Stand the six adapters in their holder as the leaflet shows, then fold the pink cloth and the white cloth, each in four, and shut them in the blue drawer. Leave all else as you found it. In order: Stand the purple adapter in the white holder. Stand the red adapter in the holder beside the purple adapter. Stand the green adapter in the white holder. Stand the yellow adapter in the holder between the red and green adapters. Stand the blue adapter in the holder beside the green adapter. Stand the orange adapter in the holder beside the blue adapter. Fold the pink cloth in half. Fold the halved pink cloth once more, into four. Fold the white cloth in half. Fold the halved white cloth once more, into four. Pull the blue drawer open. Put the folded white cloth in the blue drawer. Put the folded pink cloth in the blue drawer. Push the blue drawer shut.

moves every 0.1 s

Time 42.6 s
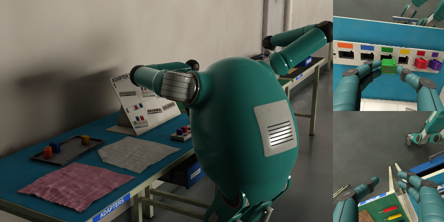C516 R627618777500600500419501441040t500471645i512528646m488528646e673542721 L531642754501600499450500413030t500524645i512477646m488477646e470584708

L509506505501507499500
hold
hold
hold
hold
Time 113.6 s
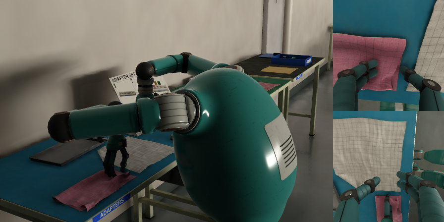C516 R477629667500600500585500448036t500473646i512526646m488526646e521574727 L451658626498600496551505586047t500532645i512468647m488468647e420593562

L500506500
hold
L499505499
hold
Lt500502501
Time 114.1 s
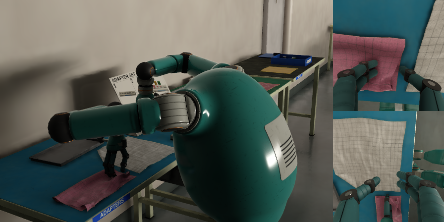C516 R477629667500600500585500448036t500473646i512526646m488526646e521574727 L451658627498600497552503586045t500531645i512469647m488469647e420593561

Lt500499501i500503500m500503500
L499504498t500496499i500504499m500504499
L498504496t500490498i500509498m500509498
L497504495t500481495i500514497m500514497
L497504495t500481495i500514497m500514497
L498503496t500480493i500516496m500516496
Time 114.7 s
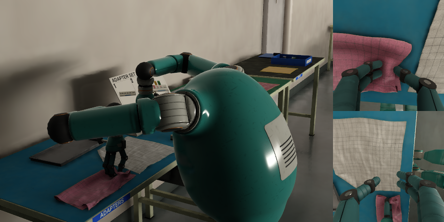C516 R477629667500600500585500448036t500473646i512526646m488526646e521574727 L450659625498600497551504586018t500516641i512481644m488481644e420593560

L498502497t500485495i500514496m500514496
L498501497i500511497m500511497
L498501497t500493499i500508499m500508499
L498501497t500494499e499496497
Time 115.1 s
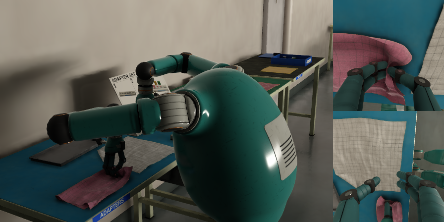C516 R477629667500600500585500448036t500473646i512526646m488526646e521574727 L449659624498600496551504586000t500506639i512490642m488490642e420593559

L498501497t500492497i500508498m500508498
L498502496t500490496i500510497m500510497
L498502496t500489496
L498503496t500488495i500511496m500511496
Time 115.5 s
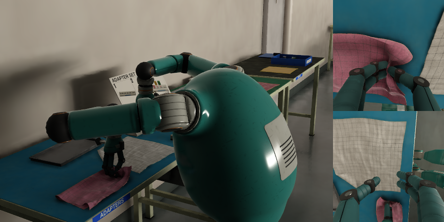C516 R477629667500600500585500448036t500473646i512526646m488526646e521574727 L449659623498600496551504586000t500507641i512491644m488492643e419592558

L498503496t500487494i500512496
L498504495t500486493i500512495m500512495
L498504495
Li500512495
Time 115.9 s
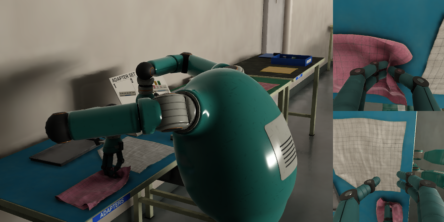C516 R477629667500600500585500448036t500473646i512526646m488526646e521574727 L448659622497600497551504586000t500507641i512492644m488492644e419591556

L499504498
L499503498
L499501498
L499494499
L499486499
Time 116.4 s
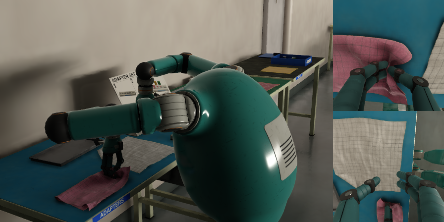C516 R477629667500600500585500448036t500473646i512526646m488526646e521574727 L448658621498600496551505586000t500505641i512493643m488493643e419591556

L498477497t500487493i500511495m500511495
L497474495
L497477494
L497483495i500511495m500512495
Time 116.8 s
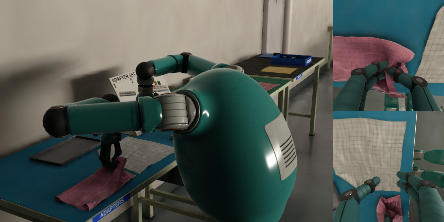C516 R477629667500600500585500448036t500473646i512526646m488526646e521574727 L447648619497600496551505586000t500505641i512494643m488493643e419585553

L498490497
hold
Lt500486493
hold
L501501501i500512495
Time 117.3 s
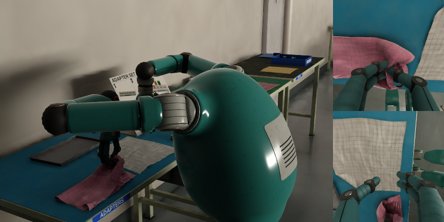C516 R477629667500600500585500448036t500473646i512526646m488526646e521574727 L446646619498600496551505586000t500504641i512494644m488493644e419584552

L502505503m500513495
L503510505
L503513506t500485492i500513494m500513494
L502514505m500513494
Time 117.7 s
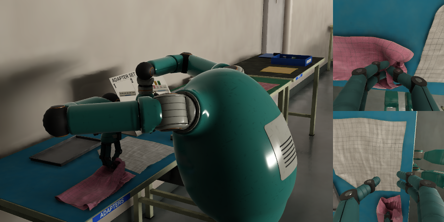C516 R477629667500600500585500448036t500473646i512526646m488526646e521574727 L447649621498600496551505586000t500505642i512494644m488493644e419586554

L502515503
L502515502m500514494
L502514502
L501511503
